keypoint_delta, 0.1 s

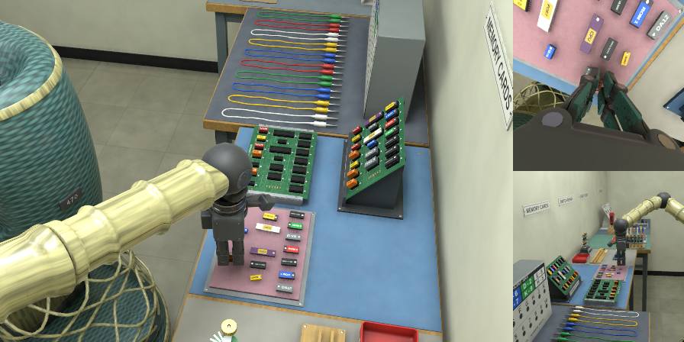R -50 860 659, 0 100 0, 2 0 -100, 9. Camera 911, 0 69 72, 100 0 0

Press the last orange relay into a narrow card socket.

R505480529493500490505500512
